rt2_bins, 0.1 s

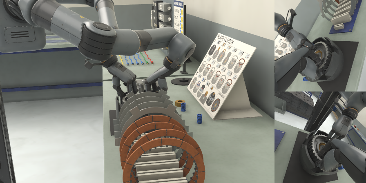R 496 -253 83, 5 -4 -100, -75 66 -7, 5, tips 17 36 123, 24 58 124, 6 57 124, -14 43 56. L 398 -162 85, 7 19 -98, -75 66 7, 4, tips 17 -38 123, 24 -58 125, 6 -59 125, -14 -43 56. Base. Camera 66 -1380 493, 29 91 -29, 95 -31 -4

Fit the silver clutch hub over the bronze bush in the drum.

0 128 128 126 128 128 128 255 128 128 128 128 128 128 128 128 128 128 128 128 128 128 127 128 128 128 255 128 128 128 128 128 128 128 128 128 128 128 128 128 128 128
